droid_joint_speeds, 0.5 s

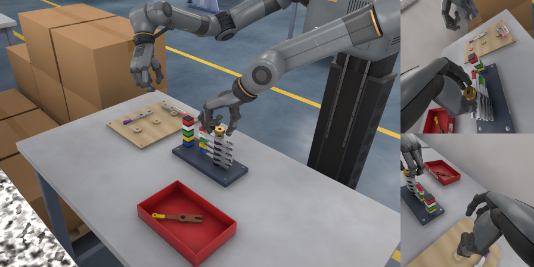R joints 34 42 -10 84 71 -82 -6, 637 -275 161, -22 24 -94, 86 50 -7, 22, tips 17 20 107, 26 73 109, 6 44 75, -13 40 67. L joints 99 46 -110 97 102 -20 2, 605 -3 136, 1 -1 -100, -46 89 -1, 33, tips 17 -22 123, 26 -71 124, 6 -72 125, -13 -41 64. Torso joints 696. Base. Camera 1130 561 619, -53 -65 -55, -78 62 2

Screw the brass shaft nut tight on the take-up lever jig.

[0.00, 0.00, 0.00, 0.00, 0.00, 0.00, 0.00, 0.77, 0.000, 0.000, 0.000, 0.000, 0.000, 0.000, 0.000, 0.000, 0.000, 0.000, 0.000, 0.000, -0.25, 0.09, 0.12, 0.24, -1.78, -0.54, 2.34, 0.65, 0.000, 0.000, 0.000, 0.000, -0.002, 0.000, 0.000, 0.000, 0.000, 0.000, 0.002, 0.003, 0.001, 0.000, 0.000, 0.000]
